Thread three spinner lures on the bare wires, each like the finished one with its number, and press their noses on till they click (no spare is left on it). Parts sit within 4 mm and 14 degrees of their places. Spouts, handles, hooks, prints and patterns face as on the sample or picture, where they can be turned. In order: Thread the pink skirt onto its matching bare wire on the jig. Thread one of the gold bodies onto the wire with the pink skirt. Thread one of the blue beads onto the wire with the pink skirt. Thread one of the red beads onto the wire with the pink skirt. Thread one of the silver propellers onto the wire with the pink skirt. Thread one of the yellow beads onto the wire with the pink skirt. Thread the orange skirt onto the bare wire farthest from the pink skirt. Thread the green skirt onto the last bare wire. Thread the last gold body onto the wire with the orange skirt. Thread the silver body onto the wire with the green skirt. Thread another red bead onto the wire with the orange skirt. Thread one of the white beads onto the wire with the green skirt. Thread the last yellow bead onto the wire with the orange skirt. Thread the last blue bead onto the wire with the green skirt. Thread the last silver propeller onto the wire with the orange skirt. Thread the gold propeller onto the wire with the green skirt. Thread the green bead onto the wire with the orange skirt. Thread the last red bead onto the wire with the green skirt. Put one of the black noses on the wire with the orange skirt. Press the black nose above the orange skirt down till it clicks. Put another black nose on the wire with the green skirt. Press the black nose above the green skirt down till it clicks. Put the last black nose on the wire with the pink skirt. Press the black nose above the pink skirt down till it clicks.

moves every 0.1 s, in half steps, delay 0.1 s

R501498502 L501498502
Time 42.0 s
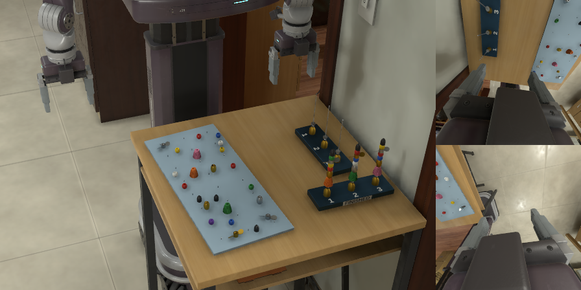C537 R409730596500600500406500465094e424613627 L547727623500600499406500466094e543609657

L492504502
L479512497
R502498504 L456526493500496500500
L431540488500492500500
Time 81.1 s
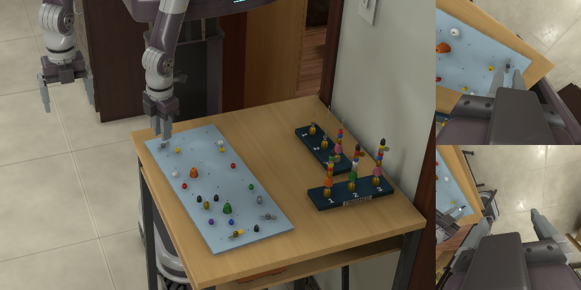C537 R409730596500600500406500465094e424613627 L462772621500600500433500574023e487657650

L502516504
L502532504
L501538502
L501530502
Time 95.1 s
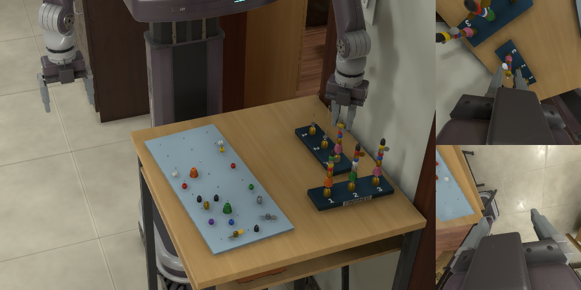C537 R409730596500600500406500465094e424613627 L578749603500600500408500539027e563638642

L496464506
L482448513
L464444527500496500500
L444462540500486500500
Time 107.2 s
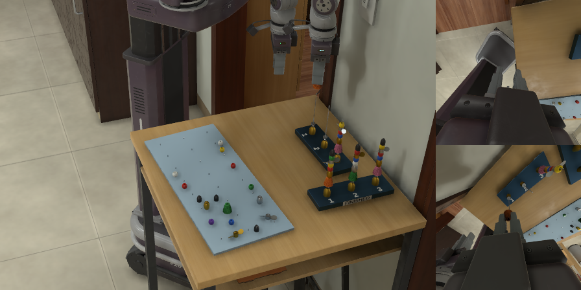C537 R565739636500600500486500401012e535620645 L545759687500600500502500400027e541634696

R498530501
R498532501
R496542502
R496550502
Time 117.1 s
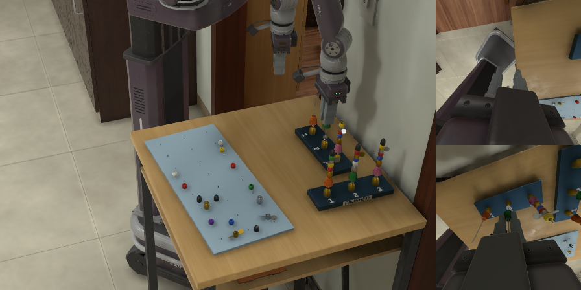C537 R571759619500600501525501403013e543640632 L545759687500600500502500400027e541634696

R497528504497500499517
R499512503
R499502503500500500500
hold
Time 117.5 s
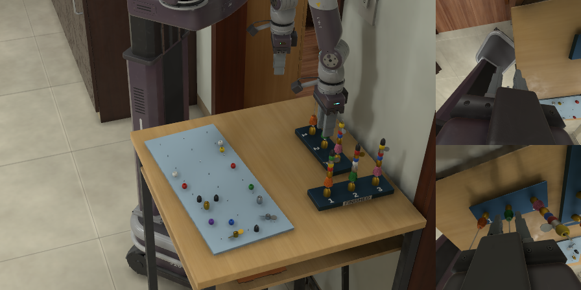C537 R571766619500600499525499403030e544646632 L545759687500600500502500400027e541634696

hold
hold
R484496495
R465492489500502500500
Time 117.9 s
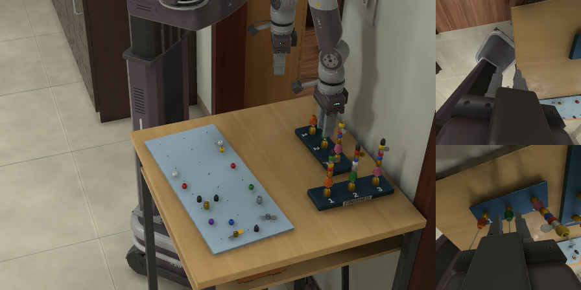C537 R571766619500600500525500403030e544646632 L545759687500600500502500400027e541634696

R436488476500506500500
R413486465500510500500
R403488455500516500500
R401490449500520500500
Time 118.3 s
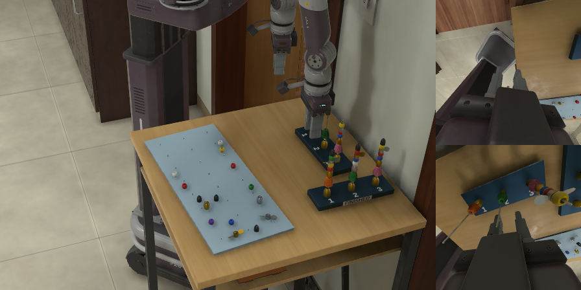C537 R557764613501600500520500402030e537641624 L545759687500600500502500400027e541634696

R403494446501520502500
R406498442499520503500
R408502437498520501500
R408506434498520501495
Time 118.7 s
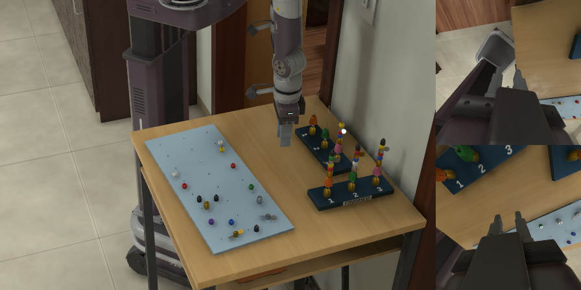C537 R540763603500600500507500400030e528639615 L545759687500600500502500400027e541634696

R411508431501522502500
R414510427501522502500
R417512425498520501500
R419514424498520501500
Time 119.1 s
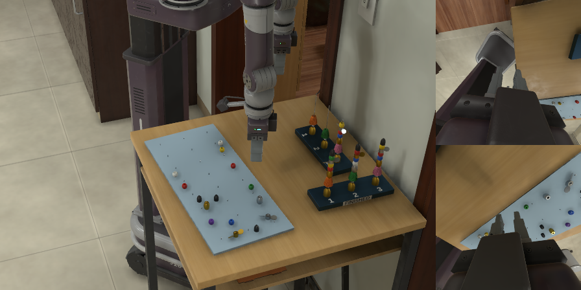C537 R522765589500600501492501400025e513641602 L545759687500600500502500400027e541634696

R421516423498520501500
R420516422498520501500
R422516425498518501500
R425514428498514501500
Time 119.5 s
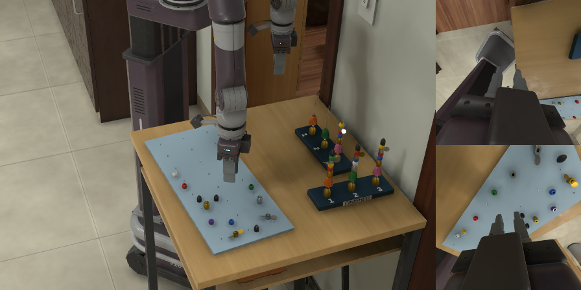C537 R505769573501600501478501402025e499646593 L545759687500600500502500400027e541634696

R443510444
R461506463
R482502482
hold
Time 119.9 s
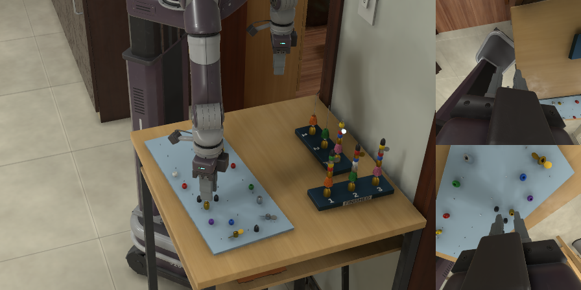C537 R493771560501600501472501404025e489651589 L545759686500600500502500400027e541634696

hold
hold
R499516503
R499532503
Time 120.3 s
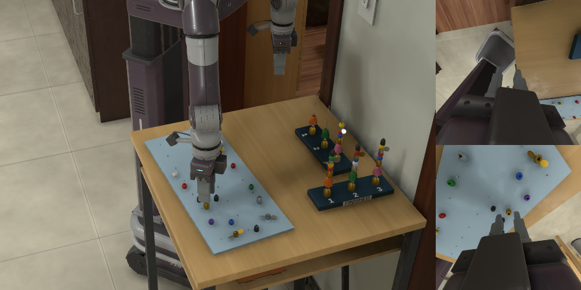C537 R493772560500600500472500404025e488651588 L545759687500600500502500400027e541634696

R499536503
R499528503
R499514503
hold
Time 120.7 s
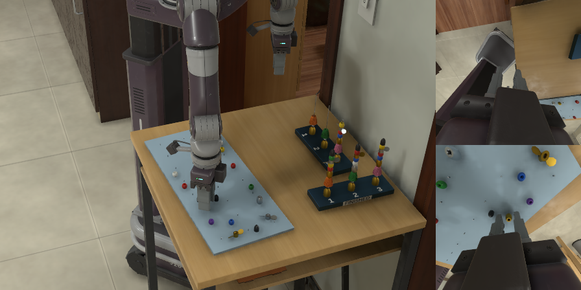C537 R493779560500600500472500404025e488658587 L545759686500600500502500400027e541634696

hold
R499498503498500501485
hold
hold
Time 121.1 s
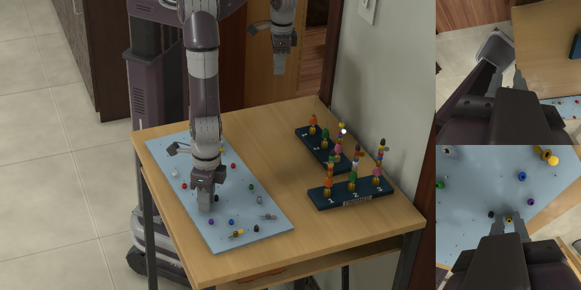C537 R492779560500600500472500404017e489659587 L545759687500600500502500400027e541634696

hold
hold
R500498500500500500496
hold
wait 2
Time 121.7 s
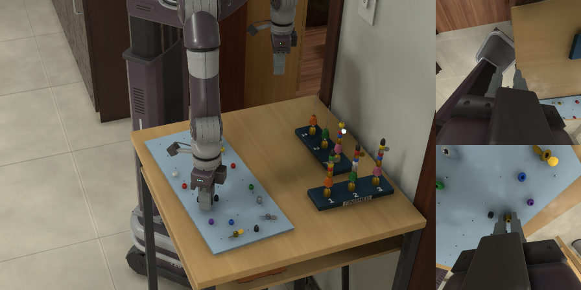C537 R493779560500600500472500404014e489659587 L545759687500600500502500400027e541634696

R500480504
R505460511
R525440528
R544432547
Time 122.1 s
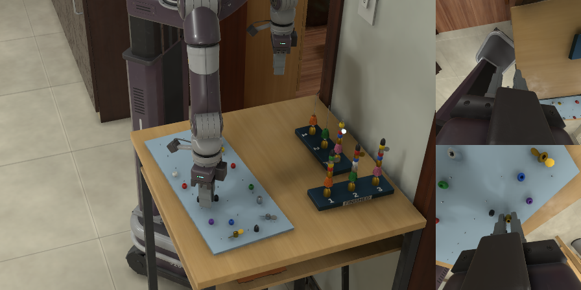C537 R493776560500600499472499404014e489655588 L545759686500600500502500400027e541634696

R559440564502496499500
R570456577502492499500
R575464583502490499500
R577466582502490499500
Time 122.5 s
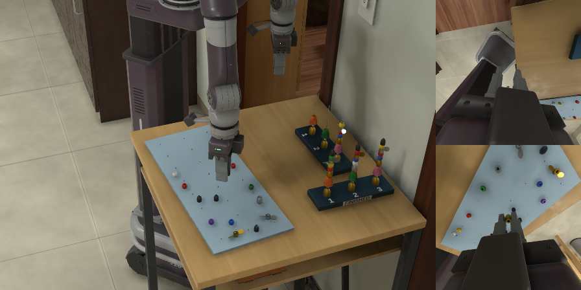C537 R507763574500600499476499403014e502639597 L545759687500600500502500400027e541634696

R577468582502490499500
R575468583502490499500
R576466585502490499500
R578466584502490499500
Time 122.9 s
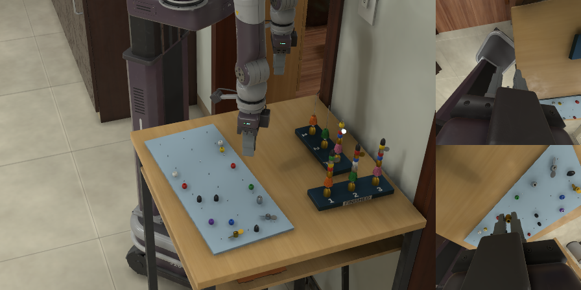C537 R522757591500600499482499402014e515632608 L545759687500600500502500400027e541634696

R578466584502490499500
R575468583502490499500
R576466585502490499500
R576466585502488499500
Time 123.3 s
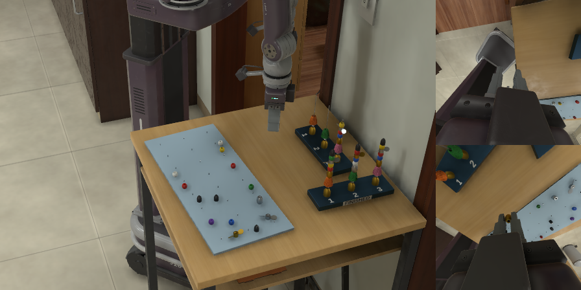C537 R538750607500600499490499401014e526626622 L545759687500600500502500400027e541634696

R578466584502488499500
R578468584502490499500
R577468582502492499500
R573470578502494499500
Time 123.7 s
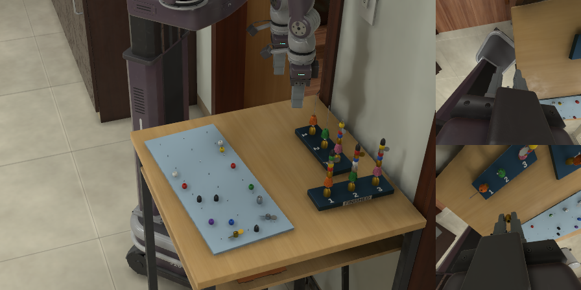C537 R552744622500600499496499400014e531622634 L545759687500600500502500400027e541634696

R556476561
R537484542
R517492520
R505496506
